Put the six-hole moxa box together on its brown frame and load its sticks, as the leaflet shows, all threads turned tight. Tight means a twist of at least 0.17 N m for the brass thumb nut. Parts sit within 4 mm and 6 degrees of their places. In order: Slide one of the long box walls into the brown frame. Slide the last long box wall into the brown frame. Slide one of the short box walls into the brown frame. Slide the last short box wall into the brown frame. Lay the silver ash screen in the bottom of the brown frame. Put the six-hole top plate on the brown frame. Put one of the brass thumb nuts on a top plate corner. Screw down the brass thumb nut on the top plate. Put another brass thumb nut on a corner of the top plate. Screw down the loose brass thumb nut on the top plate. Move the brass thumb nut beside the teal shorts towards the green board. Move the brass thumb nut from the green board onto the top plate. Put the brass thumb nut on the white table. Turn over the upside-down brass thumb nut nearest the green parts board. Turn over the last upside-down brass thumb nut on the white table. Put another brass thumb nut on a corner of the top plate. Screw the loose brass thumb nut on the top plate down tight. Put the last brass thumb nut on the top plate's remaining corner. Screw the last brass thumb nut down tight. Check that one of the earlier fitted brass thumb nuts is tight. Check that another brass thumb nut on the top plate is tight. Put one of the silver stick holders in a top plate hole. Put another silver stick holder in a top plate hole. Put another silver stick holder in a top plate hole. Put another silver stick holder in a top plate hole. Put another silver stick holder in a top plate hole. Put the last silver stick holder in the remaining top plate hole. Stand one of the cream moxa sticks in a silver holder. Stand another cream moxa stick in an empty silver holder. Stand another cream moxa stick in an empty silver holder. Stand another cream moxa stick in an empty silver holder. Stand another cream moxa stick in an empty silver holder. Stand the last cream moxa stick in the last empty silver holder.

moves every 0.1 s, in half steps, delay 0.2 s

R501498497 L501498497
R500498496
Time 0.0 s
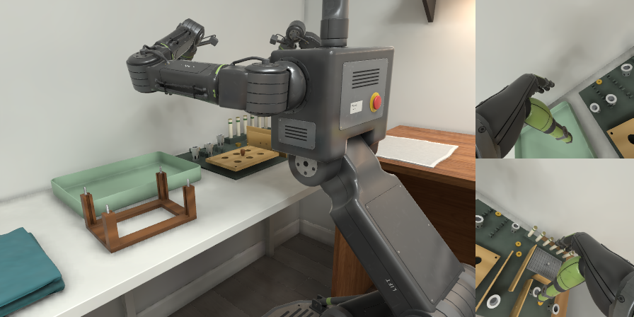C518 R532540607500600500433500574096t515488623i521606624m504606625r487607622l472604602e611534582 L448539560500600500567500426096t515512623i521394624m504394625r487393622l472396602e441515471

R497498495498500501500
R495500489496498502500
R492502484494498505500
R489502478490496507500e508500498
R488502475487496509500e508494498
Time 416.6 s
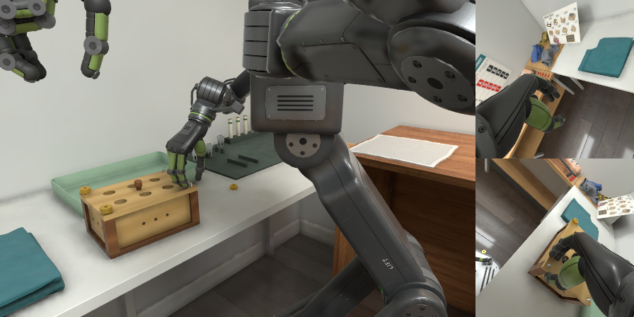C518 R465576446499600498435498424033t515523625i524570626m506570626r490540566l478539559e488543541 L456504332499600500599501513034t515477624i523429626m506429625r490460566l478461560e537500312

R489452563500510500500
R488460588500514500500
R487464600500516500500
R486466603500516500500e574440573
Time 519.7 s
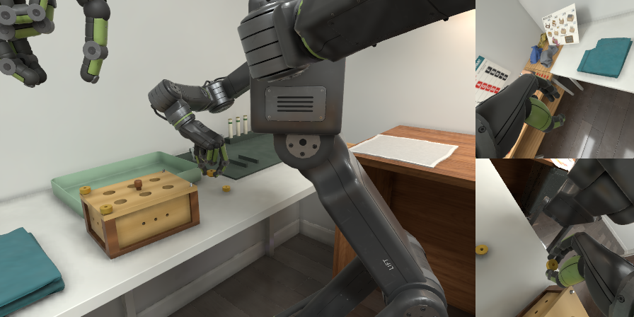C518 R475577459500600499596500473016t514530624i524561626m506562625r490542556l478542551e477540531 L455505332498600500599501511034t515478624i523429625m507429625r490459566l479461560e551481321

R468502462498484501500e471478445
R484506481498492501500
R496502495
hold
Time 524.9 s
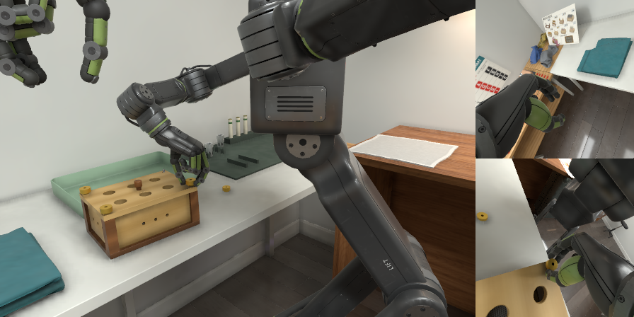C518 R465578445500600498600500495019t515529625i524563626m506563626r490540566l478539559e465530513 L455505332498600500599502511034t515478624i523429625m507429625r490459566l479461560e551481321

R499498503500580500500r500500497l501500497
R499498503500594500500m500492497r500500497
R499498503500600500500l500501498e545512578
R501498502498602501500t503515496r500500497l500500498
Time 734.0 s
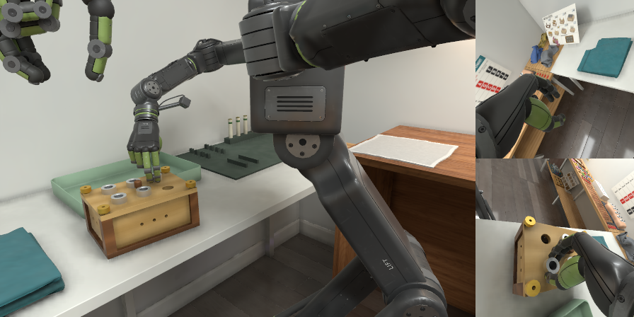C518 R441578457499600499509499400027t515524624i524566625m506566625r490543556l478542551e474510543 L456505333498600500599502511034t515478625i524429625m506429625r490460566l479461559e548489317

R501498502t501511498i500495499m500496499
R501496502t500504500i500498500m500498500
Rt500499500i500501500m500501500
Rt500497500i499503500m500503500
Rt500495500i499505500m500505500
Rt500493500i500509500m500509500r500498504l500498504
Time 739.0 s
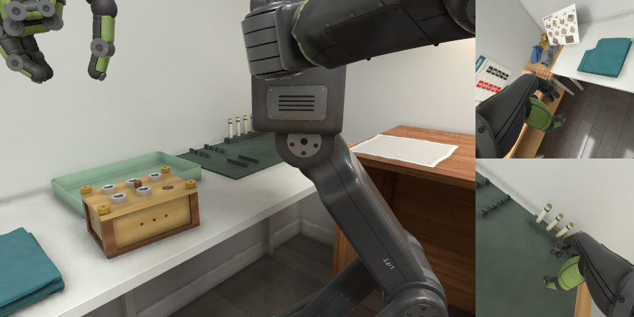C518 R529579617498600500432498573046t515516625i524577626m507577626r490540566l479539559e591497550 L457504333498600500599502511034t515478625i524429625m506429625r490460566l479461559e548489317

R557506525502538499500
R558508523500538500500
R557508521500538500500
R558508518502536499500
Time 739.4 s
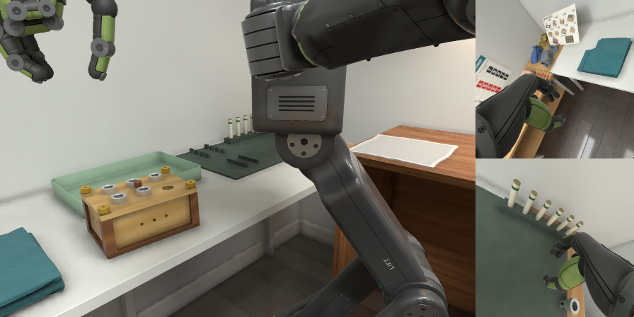C518 R542581624498600501455498589046t515516625i524577626m507577626r490540566l479539559e592494549 L457504333498600500599502511034t515478625i524429625m506429625r490460566l479461559e547489317

R561508515502536499500
R561508510500538500500e518520482
R560508508499538498500e516520483
R561508506500536500500e514520487
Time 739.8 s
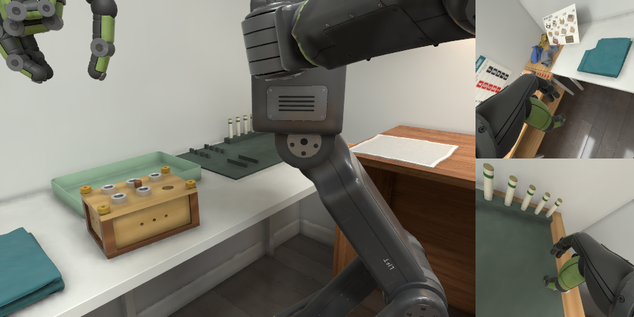C518 R556583628498600501481498598046t515516625i524577626m507577626r490540566l479539559e594495547 L457504333498600500599502511034t515478625i524429625m506429625r490460566l479461559e547489317

R560510504500536500500
R549510500501530497500
R536508500501520497500
R518504500500512500500
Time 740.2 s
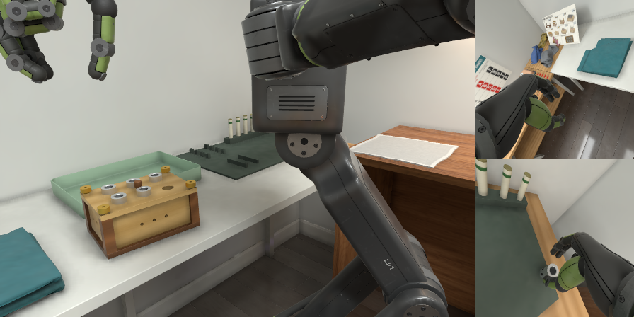C518 R569586629498600501509499600046t515516625i524577626m507577626r490540566l479539559e597500544 L457504333498600500599502511034t515478625i524429625m506429625r490460566l479461559e547489317

R504500498500504500500
hold
R497496499
R497498499
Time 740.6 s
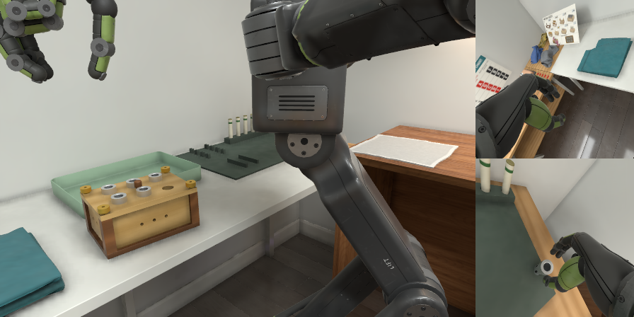C518 R573587629498600501516499599046t515516625i524577626m507577626r490540566l479539559e598501544 L457504333498600500599502511034t515478625i524429625m506429625r490460566l479461559e547489317

R496508500
R493518499
R495524498
R499526498
R498516501
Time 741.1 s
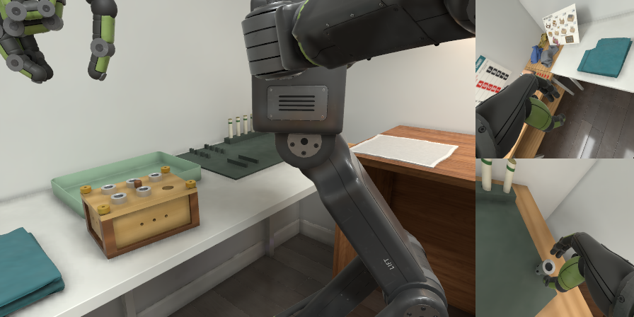C518 R572589629498600501516499599046t515516625i524577626m507577626r490540566l479539559e597502544 L457504333498600500599502511034t515478625i524429625m506429625r490460566l479461559e547489317

hold
hold
Rt500506500i500494500m500494500
hold
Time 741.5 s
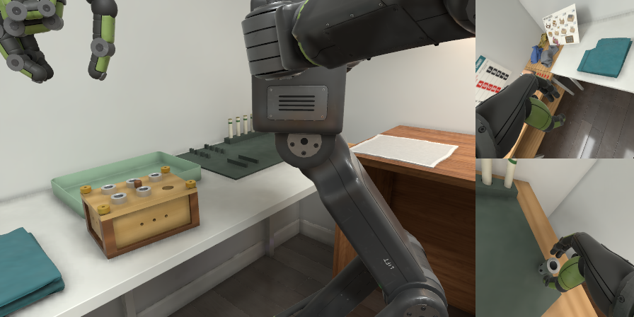C518 R572593629498600501516499599046t515516625i524577626m507577626r490540566l479539559e596505545 L457504333498600500599502511034t515478625i524429625m506429625r490460566l479461559e547489317

Rt500506500i500494500m500494500
Rt500505500i500494500m500494500
Rt500505500i500494500m500494500
Rt500505500i500494500m500494500
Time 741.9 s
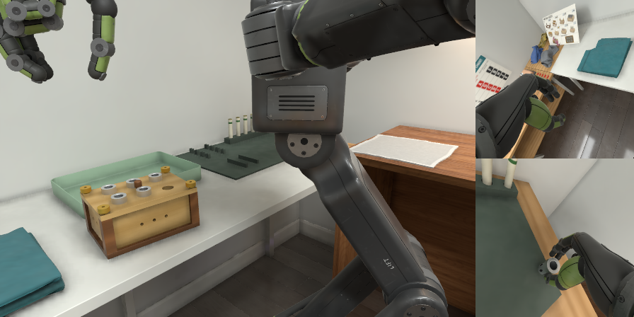C518 R572593629498600501516499599033t515522625i524570626m507571626r490540566l479539559e596505545 L457504333498600500599502511034t515478625i524429625m506429625r490460566l479461559e547489317

Rt500502499i500498499m500498499
Rt500507498i500497499m500497498
Rt501513497i499496499m499495498r500500497l500500498
Rt501516496i499494498m499493497
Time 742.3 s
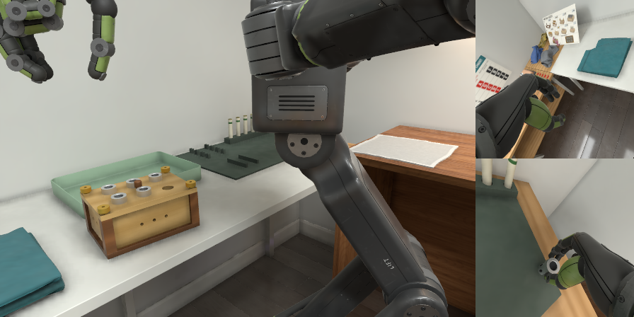C518 R572593629498600501516499599029t515523625i524566626m507568626r490540566l479539559e596505545 L457504333498600500599502511034t515478625i524429625m506429625r490460566l479461559e547489317

Rr500500497l501500497
Rt501514497i499493498m500492497r500500497
Rr500500497l501500498
Rr500500497l500500498
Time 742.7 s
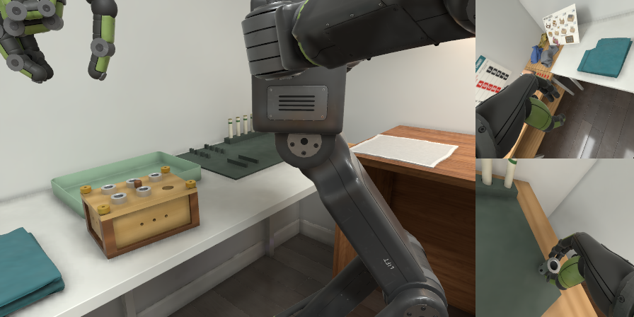C518 R572593629498600501516499599027t515525624i524566625m506568625r490540563l479539557e596505545 L457504333498600500599502511034t515478625i524429625m506429625r490460566l479461559e547489317

hold
Rt501510498i499496499m500495499r500501497l500500498
Rl500501498
R496498497l500501498
R496498495t500510498m500494498r499501498
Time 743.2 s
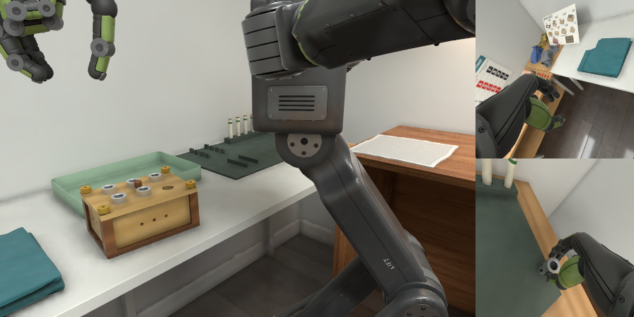C518 R572593629498600501516499599027t515525624i524566625m506568625r490540559l479539554e596505545 L457504333498600500599502511034t515478625i524429625m506429625r490460566l479461559e547489317

hold
Ri500495499r500501499l500501499
hold
hold
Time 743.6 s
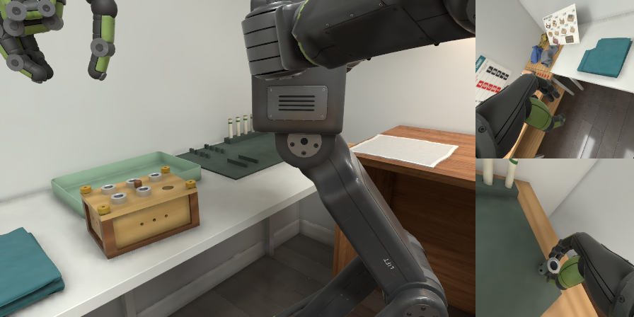C518 R572593629498600501516499599027t515525624i523566625m506568626r490541557l479540552e597505545 L457504333498600500599502511034t515478625i524429625m506429625r490460566l479461559e547489317

R496476500r499501499l500501499
R490456498500496500500
R471458496500484500500
R450468493500472500500
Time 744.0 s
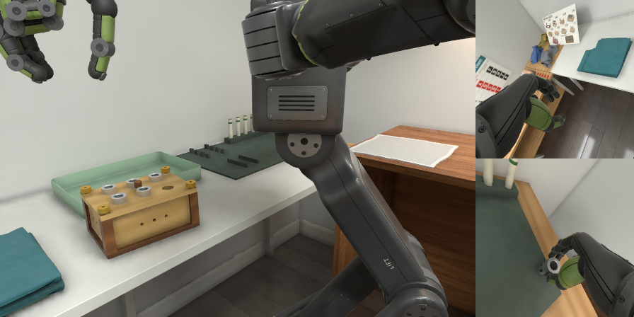C518 R571590629498600501515499599027t515524624i524566625m506568626r490542556l478542551e597502544 L457504333498600500599502511034t515478625i524429625m506429625r490460566l479461559e547489317

R437476491500464500500
R434480488500462500500e495484504
R434484483500462500500
R435484481498462501500
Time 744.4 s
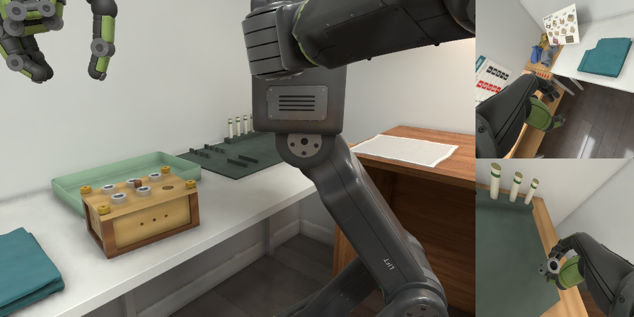C518 R563584627498600501497499600027t515524624i524566625m506568626r490543555l478542551e597497545 L457504333498600500599502511034t515478625i524429625m506429625r490460566l479461559e547489317

R438484477498462501500
R437484475500462500500
R439484470500462500500
R439486466500462500500
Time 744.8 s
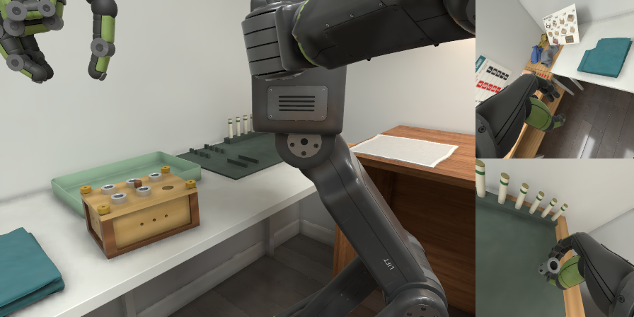C518 R549580623498600501468499595027t515524624i524566625m506568626r490543555l478542551e594493547 L457504333498600500599502511034t515478625i524429625m506429625r490460566l479461559e547489317

R439486463500462500500
R440486460498462501500
R439486458498462501500e505512497
R442488455500462500500
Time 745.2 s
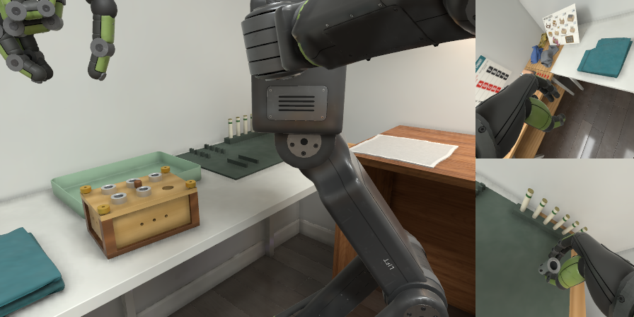C518 R536577616499600501443498582027t515524624i524566625m506568626r490543555l478542551e593489548 L457504333498600500599502511034t515478625i524429625m506429625r490460566l479461559e547489317

R442488450500462500500
R443488448500462500500t502511498i499495499
R442488446500462500500
R442488441498462501500
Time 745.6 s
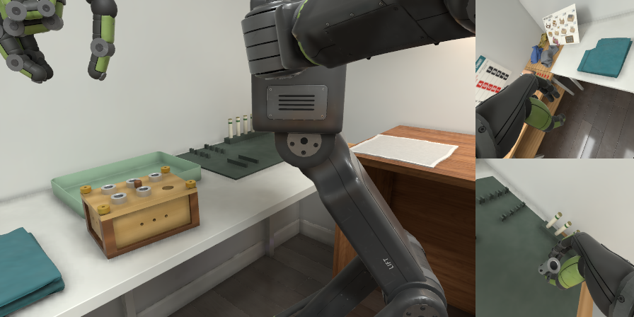C518 R524575606499600501422498562027t515524624i524566625m506568626r490543555l478542551e593491548 L457504333498600500599502511034t515478625i524429625m506429625r490460566l479461559e548489317

R445488438498462501500
R446488435500462500500
R446488431500462500500e493512508
R445488429498464501500t500510498e490512512
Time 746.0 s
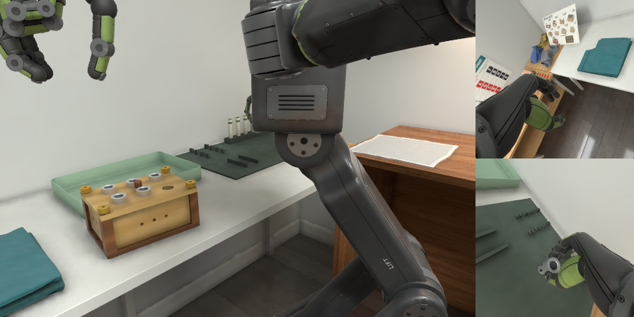C518 R512572593498600501407498537027t516525625i524566626m506568626r490543555l478542551e592493549 L457504333498600500599502511034t515478625i524429625m506429625r490460566l479461559e548489317

R446488426498464501500e486512513
R449490423500462500500e482504518
R451492417500462500500e480506519
R448488416498462501500
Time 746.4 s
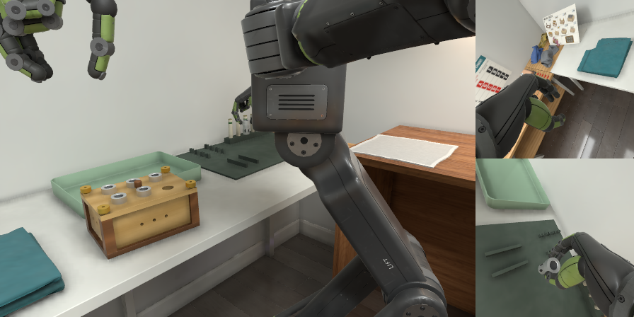C518 R500570578498600501400498509027t515525625i524566626m506568626r490543555l478542551e590495551 L457504333498600500599502511034t515478625i524429625m506429625r490460566l479461559e548489317

R451492413497462499500
R451490408500462500500
R454492407500464500500
R453492405498464501500
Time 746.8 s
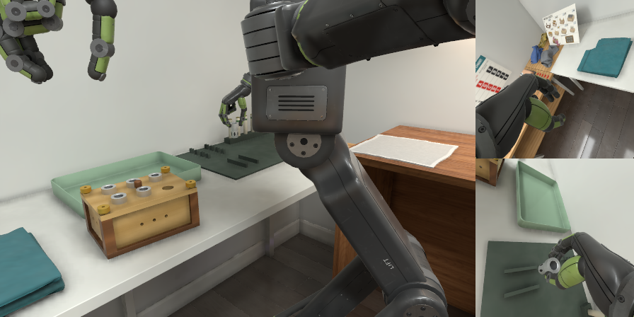C518 R489568559498600500402498480027t515525625i524566625m506568626r490543555l478542551e583496557 L457505333498600500599502511034t515478625i524429625m506429625r490460566l479461559e548489317

R454492402498464501500
R456492401500464500500
R456492401500464500500
R458492400498466501500
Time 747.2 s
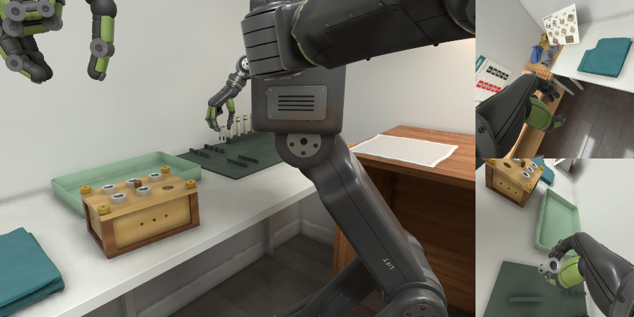C518 R480566537498600500412498453027t515525625i524566625m506568626r490543555l478542551e571498565 L457505333498600500599502511034t515478625i524429625m506429625r490460566l479461559e548489317

R460492400498466501500
R461494399500466500500
R461494399500468500500e379520513
R463494398500468500500e371512501
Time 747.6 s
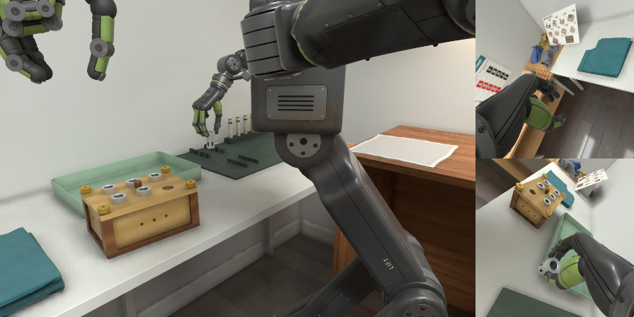C518 R470565512498600499430498429027t515525625i524566625m506568626r490543555l478542551e544504572 L457505333498600500599502511034t515478625i524429625m506429625r490460566l479461559e548489317

R466494399500470500500e372514489
R467496396498470501500e373516478
R468496398498470501500
R469496397498470501500t500510498
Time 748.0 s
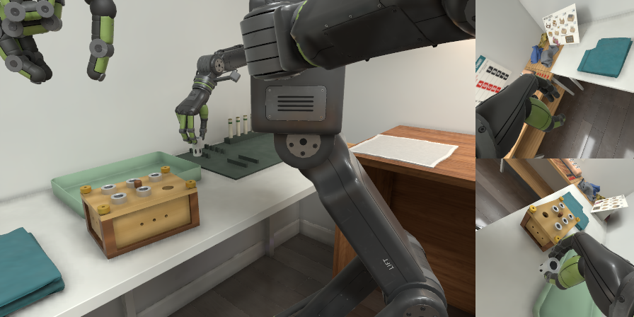C518 R463564492499600499446499416027t515525625i524566625m506568626r490543555l478542551e522506571 L457505333498600500599502511034t515478625i524429625m506429625r490460566l479461559e548489317

R469498397498472501500
R471500396500472500500t500511497i499494498
R474500397500472500500t500513497m500493498e397506421
R476502401498472501500t501514496i498493498e411506419
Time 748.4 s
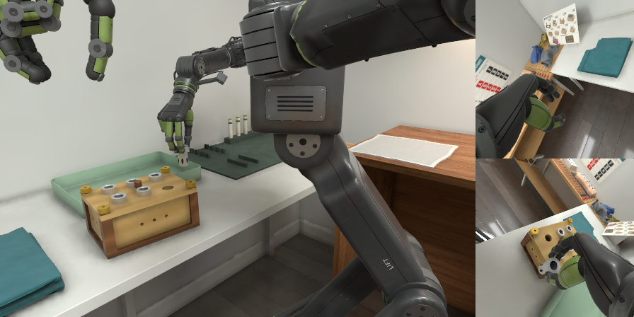C518 R457563469499600498466498406027t515525625i524566625m506568626r490543555l478542551e495509561 L456505333498600500599502511034t515478625i524429625m506429625r490460566l479461559e548489317

R480508418498478501500t501514497e433510428
R487510442498484501500e457510448
R494506474
Rt501512498i500494499r500501500
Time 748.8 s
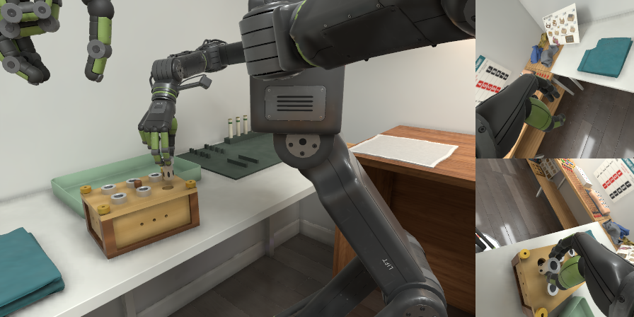C518 R451565447500600499486499401027t515525624i523566625m506568626r490543555l478542551e475511544 L456505332498600500599502511034t515478625i524429625m506429625r490460566l479461559e548489317

Rt501511498i500495499m500494498
Rt501510498
hold
hold
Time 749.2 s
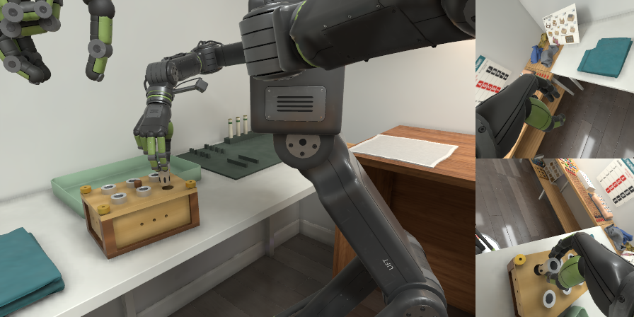C518 R451565444500600498489498401027t514524625i524565625m507568626r490543555l478542551e473512541 L456505333498600500599502511034t515478625i524429625m506429625r490460566l479461559e548489317

R501500502
R504500503
hold
hold
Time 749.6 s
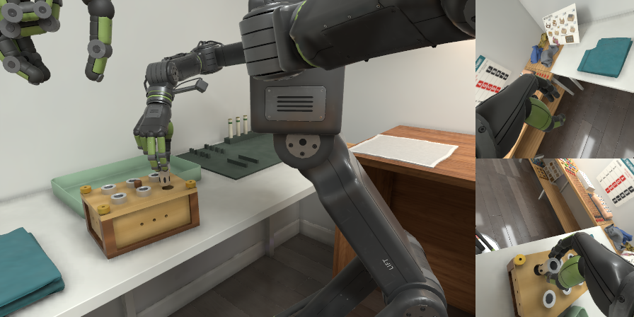C518 R451566443500600498489498401027t515524625i524565625m507568626r490543556l478542551e473512541 L456505333498600500599502511034t515478625i524429625m506429625r490460566l479461559e548489317

hold
R504502503498500501500
R506506504
R506508504
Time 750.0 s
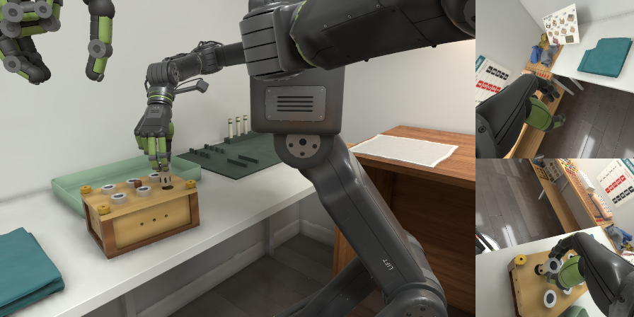C518 R451566444500600498489498401027t515524625i524565625m507568626r490543556l478542551e473512541 L456505333498600500599502511034t515478625i524429625m506429625r490460566l479461559e548489317

R504510503
R501514502
R501514502
R501508502
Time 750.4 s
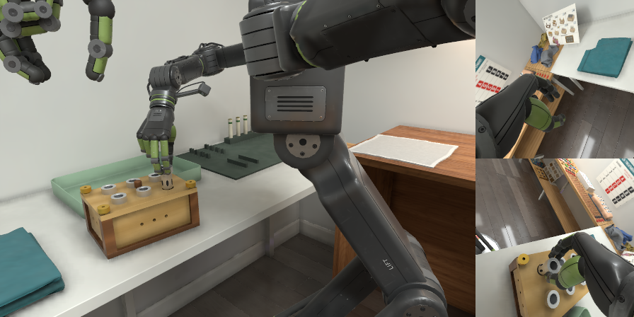C518 R452568444499600497489497401027t515524625i524565625m507568626r490543556l478542551e474513541 L456505333498600500599502511034t515478625i524429625m506429625r490460566l479461559e548489317

hold
hold
R501518502t502511498m500495498
R501538502
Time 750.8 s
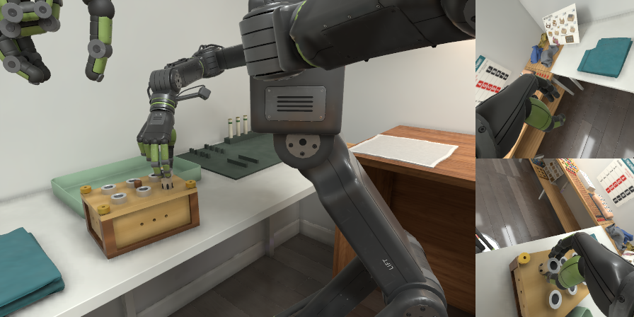C518 R452570444499600497489497401027t515524625i524565625m507568626r490543556l478542551e474515541 L456505333498600500599502511034t515478625i524429625m506429625r490460566l479461559e548489317

R501540502
R501528502498500501500
R501514502
R501504502
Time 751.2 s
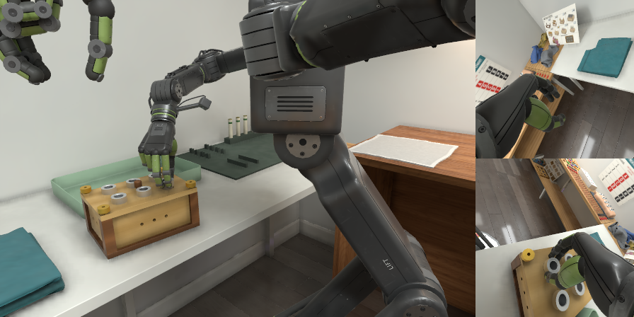C518 R452577444499600497489497401027t515524625i524565625m507568625r490543556l478542551e475518541 L456505333498600500599502511034t515478625i524429625m506429625r490460566l479461559e548489317

hold
Rt501512497i499494498m500494498
Rt501510498i499495499m500495499
R501500502t500503500i500499500m500498500
R501498502t500499500i500501500m500501500
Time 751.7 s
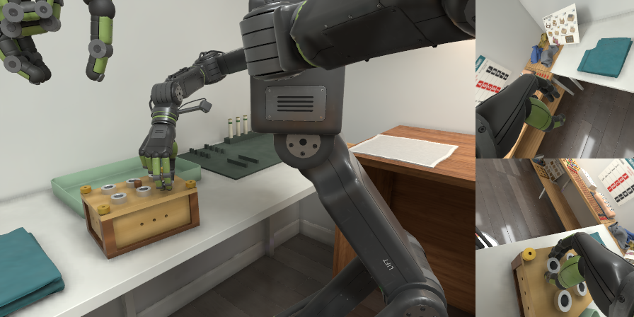C518 R452578444499600497489497401027t516524625i524565625m507567625r490543556l478542551e475519541 L457505333498600500599502511034t515478625i524429625m506429625r490460566l479461559e548489317

Rt500497500i500503500m500503500
Rt500495500i500505500m500505500
Rt500492500i500510500m500508500r500498504l500498504
Ri500507500m500505500l500499503
Rt499495499r500498507l501498506
